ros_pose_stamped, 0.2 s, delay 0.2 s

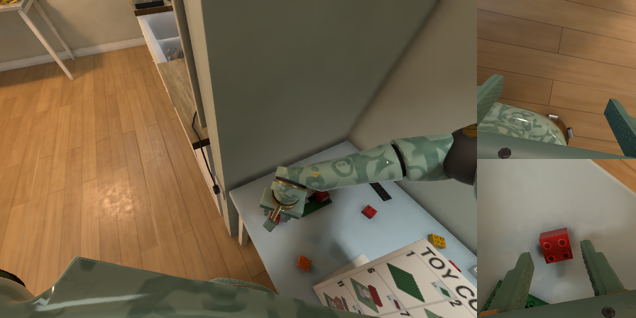R 362 -73 779, 0 0 -100, 17 99 -1, 52. L -59 315 513, -20 30 -93, 84 55 0, 110. Base. Camera 139 12 1363, 58 10 -81, 16 -99 0
right_pose: {position: {x: 0.3617, y: -0.0728, z: 0.7791}, orientation: {x: -0.084, y: -0.996, z: 0.003, w: 0.002}}
right_gripper: {position: 0.0516}
left_pose: {position: {x: -0.0588, y: 0.3146, z: 0.5127}, orientation: {x: -0.467, y: -0.864, z: -0.088, w: 0.163}}
left_gripper: {position: 0.1100}
base: {forward: 0.0000, left: 0.0000, turn_left: 0.000}

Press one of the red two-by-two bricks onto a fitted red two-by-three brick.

right_pose: {position: {x: 0.3615, y: -0.0725, z: 0.7745}, orientation: {x: -0.082, y: -0.997, z: 0.003, w: 0.000}}
left_pose: {position: {x: -0.0587, y: 0.3147, z: 0.5126}, orientation: {x: -0.467, y: -0.864, z: -0.088, w: 0.163}}
